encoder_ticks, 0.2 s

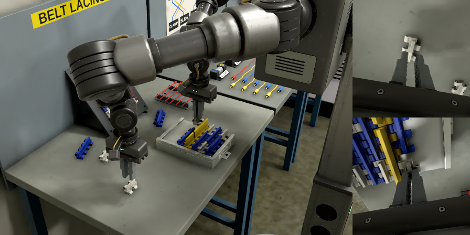R joints 81 -9 -115 98 -68 -12 -74, 366 34 83, 0 0 -100, 100 1 0, 5. L joints 83 54 -124 110 -54 -17 56, 398 386 58, 0 0 -100, 100 7 0, 14. Torso joints 904. Base. Camera -181 1057 815, 44 -71 -54, -85 -53 0
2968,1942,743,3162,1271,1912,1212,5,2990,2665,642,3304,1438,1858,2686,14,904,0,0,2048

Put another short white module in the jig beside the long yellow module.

2955,1935,736,3144,1279,1903,1204,0,2990,2665,642,3303,1438,1858,2685,14,904,0,0,2048
